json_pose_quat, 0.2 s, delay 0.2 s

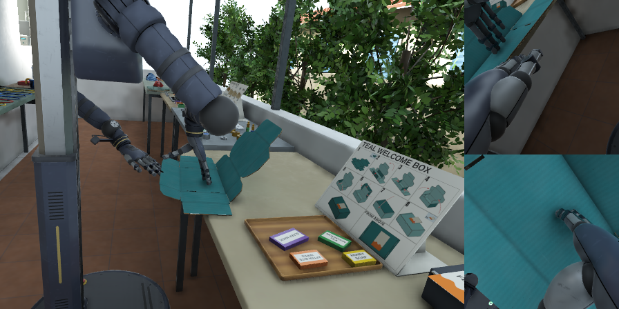R 269 -42 854, -59 -3 -81, 81 4 -59, 96, tips 18 -31 114, 27 143 97, 6 160 93, -18 145 97, -40 123 85. L 134 94 773, 16 -18 -97, -67 70 -24, 29, tips 56 -104 74, 26 -143 97, 4 -153 102, -18 -144 98, -40 -121 88. Base. Camera 35 -1048 1234, 37 89 -28, 93 -35 11
{"right": {"position": [0.269, -0.042, 0.854], "rotation": [0.213, -0.654, -0.690, 0.225], "gripper": 0.096, "thumb": [0.018, -0.031, 0.114], "index": [0.027, 0.143, 0.097], "middle": [0.006, 0.160, 0.093], "ring": [-0.018, 0.145, 0.097], "little": [-0.040, 0.123, 0.085]}, "left": {"position": [0.134, 0.094, 0.773], "rotation": [0.044, -0.370, 0.921, -0.114], "gripper": 0.029, "thumb": [0.056, -0.104, 0.074], "index": [0.026, -0.143, 0.097], "middle": [0.004, -0.153, 0.102], "ring": [-0.018, -0.144, 0.098], "little": [-0.040, -0.121, 0.088]}, "base": [0.000, 0.000, 0.000]}

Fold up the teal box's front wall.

{"right": {"position": [0.267, -0.046, 0.847], "rotation": [0.234, -0.644, -0.685, 0.247], "index": [0.026, 0.143, 0.098], "middle": [0.008, 0.157, 0.098]}, "left": {"position": [0.159, 0.093, 0.820], "rotation": [0.024, -0.369, 0.927, -0.057], "index": [0.027, -0.143, 0.097], "ring": [-0.018, -0.145, 0.097], "little": [-0.040, -0.124, 0.083]}}
